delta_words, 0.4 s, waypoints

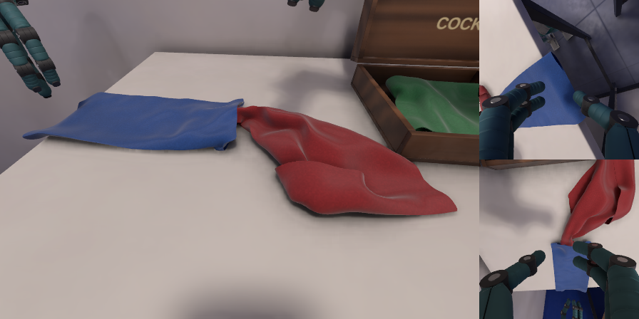R 71 23 307, -17 98 3, -14 1 -99, 37, tips 0 -28 145, 12 26 146, -12 27 146. L -285 134 322, 38 86 -34, -63 51 58, 38, tips 0 28 145, 12 -27 147, -12 -27 147. Base. Head 6 41. Camera 183, 0 66 75, 100 0 0

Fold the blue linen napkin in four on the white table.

R up 1 open 1t500500500i500500500m500500500 L left 3 down 23 tipnear 7 ccw 21 tipright 13t500500500i500500500m500500500 B500500500
